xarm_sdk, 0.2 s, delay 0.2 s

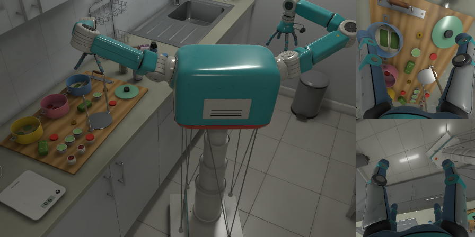R 361 -344 299, 0 0 -100, 0 100 0, 126, tips 0 -73 123, 72 0 123, 0 72 123, -72 0 123. L 299 607 211, 0 0 -100, 56 -83 0, 126, tips 0 90 112, 95 0 109, 0 -95 109, -95 0 109. Base. Camera -1216 246 1167, 75 -3 -66, -3 -100 2
right.set_servo_cartesian([361.3, -344.1, 299.4, -179.7, 0.1, -180.0])
right.set_gripper_position(850)
right.move_thumb(0.0, -72.6, 123.2)
right.move_index(72.4, 0.0, 123.3)
right.move_middle(0.0, 72.4, 123.3)
right.move_ring(-72.4, 0.0, 123.3)
left.set_servo_cartesian([298.6, 607.3, 211.0, -179.8, 0.2, 33.8])
left.set_gripper_position(850)
left.move_thumb(0.0, 89.7, 111.8)
left.move_index(95.3, 0.0, 109.3)
left.move_middle(0.0, -95.4, 109.3)
left.move_ring(-95.4, 0.0, 109.2)
base.move(0.0, 0.0, 0.0)

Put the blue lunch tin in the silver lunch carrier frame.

right.set_servo_cartesian([360.8, -344.1, 299.6, -179.7, 0.1, -180.0])
left.set_servo_cartesian([327.6, 669.7, 162.7, -179.9, -0.1, 74.7])
left.move_thumb(0.0, 82.8, 117.0)
left.move_index(99.4, 0.0, 104.8)
left.move_middle(0.0, -99.1, 104.6)
left.move_ring(-99.5, 0.0, 104.7)
